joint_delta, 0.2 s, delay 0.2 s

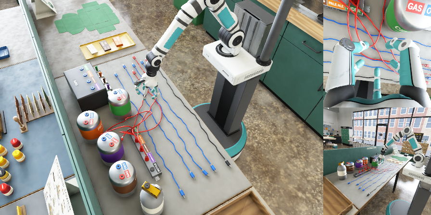R joints 2 28 111 -1 29 131, 612 -16 183, 22 -2 -98, -66 -74 -13, 74, tips 0 -45 147, 43 -14 146, 27 37 146, -26 37 147, -43 -14 147. Torso joints 747. Base. Camera 1008 910 1285, -30 -56 -78, -88 47 0

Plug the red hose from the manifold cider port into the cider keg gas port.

R494553444505611684501t500500500i500500500m500500500r500500500l500500500 B500500500
